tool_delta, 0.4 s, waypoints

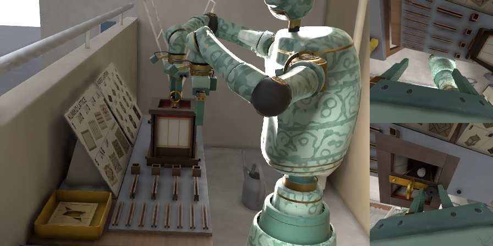R -18 407 1614, 0 100 0, -47 0 88, 34. L 56 371 1238, 0 100 0, -1 0 100, 110. Base. Camera 1415, 1 31 95, 100 -4 0

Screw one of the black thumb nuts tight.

R499500500500500397500 L500500500500500500500 B500500500
